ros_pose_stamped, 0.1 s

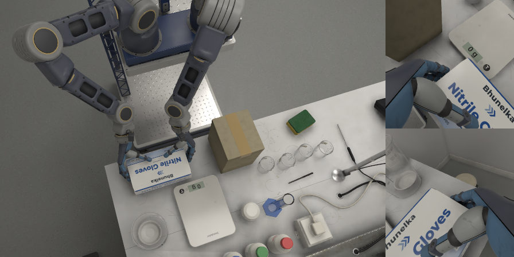R 662 -278 73, 66 51 -55, 30 -85 -42, 81, tips 12 -11 103, 17 91 104, 3 93 105, -11 92 101. L 668 -136 90, 42 -64 -64, -20 -76 62, 81, tips 13 10 103, 17 -90 104, 3 -93 105, -11 -93 101. Camera 978 -234 1192, -34 15 -93, 32 95 4
right_pose: {position: {x: 0.6616, y: -0.2781, z: 0.0727}, orientation: {x: -0.879, y: -0.055, z: -0.393, w: 0.264}}
right_gripper: {position: 0.0806}
right_thumb: {thumb_x: 0.0124, thumb_y: -0.0109, thumb_z: 0.1030}
right_index: {index_x: 0.0172, index_y: 0.0907, index_z: 0.1036}
right_middle: {middle_x: 0.0029, middle_y: 0.0926, middle_z: 0.1045}
right_ring: {ring_x: -0.0109, ring_y: 0.0924, ring_z: 0.1013}
left_pose: {position: {x: 0.6676, y: -0.1360, z: 0.0903}, orientation: {x: 0.906, y: -0.019, z: 0.240, w: 0.348}}
left_gripper: {position: 0.0806}
left_thumb: {thumb_x: 0.0126, thumb_y: 0.0104, thumb_z: 0.1033}
left_index: {index_x: 0.0174, index_y: -0.0902, index_z: 0.1035}
left_middle: {middle_x: 0.0030, middle_y: -0.0929, middle_z: 0.1047}
left_ring: {ring_x: -0.0111, ring_y: -0.0926, ring_z: 0.1013}

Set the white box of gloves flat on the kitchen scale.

right_pose: {position: {x: 0.6635, y: -0.2722, z: 0.0913}, orientation: {x: -0.877, y: -0.056, z: -0.392, w: 0.272}}
right_gripper: {position: 0.0738}
right_thumb: {thumb_x: 0.0124, thumb_y: -0.0110, thumb_z: 0.1036}
right_index: {index_x: 0.0175, index_y: 0.0855, index_z: 0.1055}
right_middle: {middle_x: 0.0028, middle_y: 0.0834, middle_z: 0.1064}
right_ring: {ring_x: -0.0104, ring_y: 0.0855, ring_z: 0.1032}
left_pose: {position: {x: 0.6692, y: -0.1412, z: 0.1094}, orientation: {x: 0.903, y: -0.021, z: 0.239, w: 0.356}}
left_gripper: {position: 0.0745}
left_thumb: {thumb_x: 0.0126, thumb_y: 0.0103, thumb_z: 0.1033}
left_index: {index_x: 0.0172, index_y: -0.0865, index_z: 0.1050}
left_middle: {middle_x: 0.0030, middle_y: -0.0835, middle_z: 0.1067}
left_ring: {ring_x: -0.0110, ring_y: -0.0851, ring_z: 0.1033}
